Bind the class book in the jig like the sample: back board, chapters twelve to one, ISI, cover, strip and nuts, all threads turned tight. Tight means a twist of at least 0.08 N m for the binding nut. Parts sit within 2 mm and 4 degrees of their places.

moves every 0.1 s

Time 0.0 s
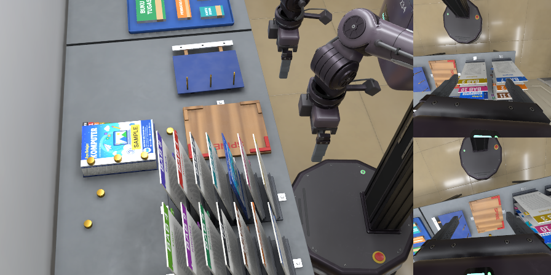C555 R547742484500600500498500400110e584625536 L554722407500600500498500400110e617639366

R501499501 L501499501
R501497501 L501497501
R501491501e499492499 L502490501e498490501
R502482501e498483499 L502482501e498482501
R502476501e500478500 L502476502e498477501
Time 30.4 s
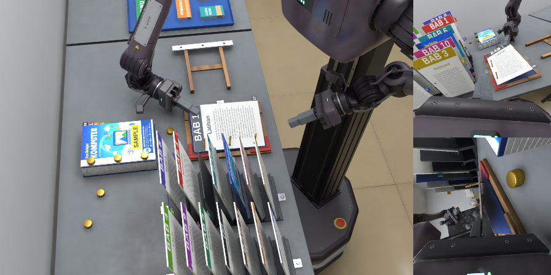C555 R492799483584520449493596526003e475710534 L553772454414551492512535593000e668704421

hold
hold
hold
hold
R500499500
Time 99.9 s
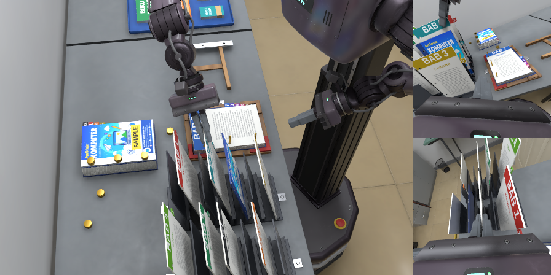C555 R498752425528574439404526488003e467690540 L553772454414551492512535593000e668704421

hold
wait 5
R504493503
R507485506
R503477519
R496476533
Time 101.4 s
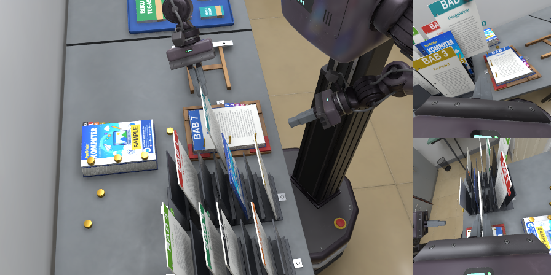C555 R495742456528574439404526488003e478678572 L553772454414551492512536593000e668704421

R494503549501500496500
R493506534502500491500
R493510517503500485500
R492512507504501482500
R492513504504501482500
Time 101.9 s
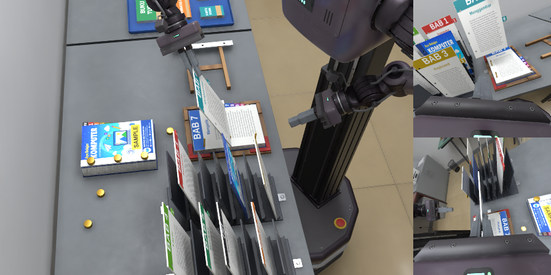C555 R491746472543569441412546490003e485674581 L553772454414551492512536593000e668704421

R493512504504501482500
R494511505504501482500
R495511506504501482500e488507484
R496513506504501483500e487509483
R497517505504501483500
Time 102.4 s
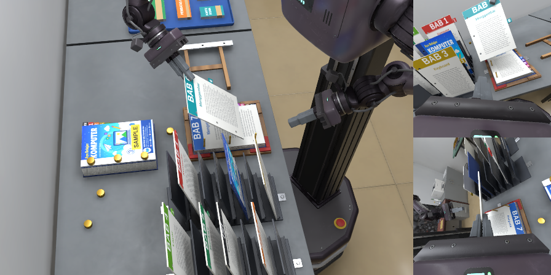C555 R487753475563554445433574496003e479680573 L553772454414551492512536593000e668704421

R501522506504501482500
R504525507504501482500
R506528508504501483500
R507530509503501483500
R507531509504501483500
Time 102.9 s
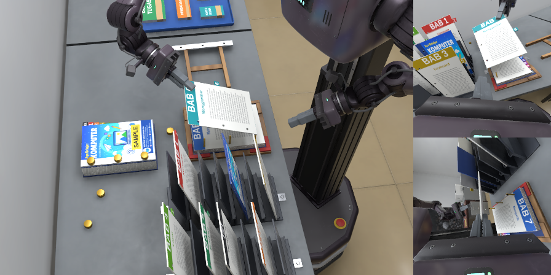C555 R488768479578533447463593503003e474690560 L553772454414551492512535593000e668704421

R507532508504501482500
R508532508504501482500
R507532508504501483500
R505530507503501485500
R503525505502501490500
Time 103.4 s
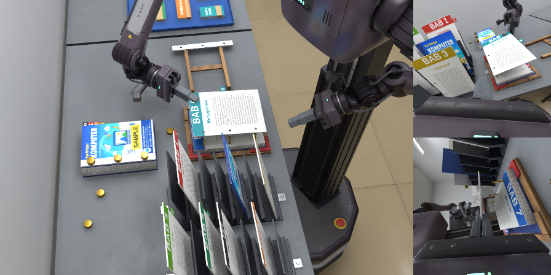C555 R491786483584509447495599510003e472705537 L553772454414551492512535593000e668704421

R502518503
R502510501
R501503500500500500500
R501499500
hold
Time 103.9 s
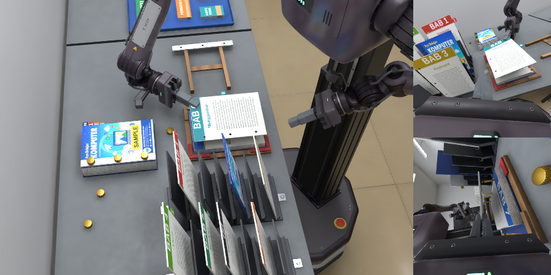C555 R491791484584507446498599511003e475710532 L553772454414551492512535593000e668704421

hold
hold
hold
R501499500500500499500
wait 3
R501500500
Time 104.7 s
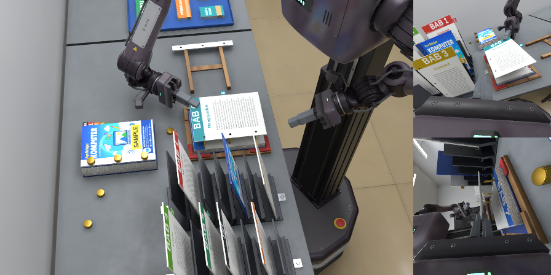C555 R491791484584507446499599511003e475710532 L553772454414551492512535593000e668704421

R501501500
R501503500500500499500
R501505500
R501505500503500500500
R501505499505500501500
